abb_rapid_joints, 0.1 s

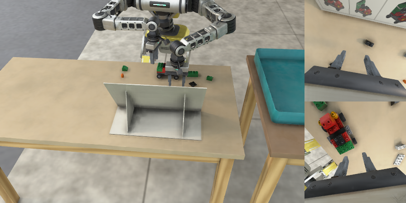R joints 86 12 -87 105 -93 93 11, 351 26 117, 0 0 -100, 99 -14 0, 42. L joints 93 36 -102 86 -87 81 55, 500 182 82, -1 0 -100, 10 -99 0, 56. Torso joints 297. Base. Camera 1622 380 948, -73 -21 -65, -26 97 -3
T_ROB_R: MoveAbsJ [86.3,11.7,-87.3,104.6,-92.9,92.6,10.9], vmax, fine, tool0;
T_ROB_R: g_MoveTo 42.4;
T_ROB_L: MoveAbsJ [92.8,36.5,-101.6,86.0,-86.7,80.7,54.7], vmax, fine, tool0;
T_ROB_L: g_MoveTo 56.3;
Set_torso [296.6];
Set_base [0.0,0.0,0.0];

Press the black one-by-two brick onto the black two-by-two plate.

T_ROB_R: MoveAbsJ [85.4,23.0,-87.4,109.0,-93.6,92.0,10.9], vmax, fine, tool0;
T_ROB_L: MoveAbsJ [89.0,26.5,-101.3,74.3,-87.7,78.5,43.3], vmax, fine, tool0;
Set_base [0.0,0.1,0.0];
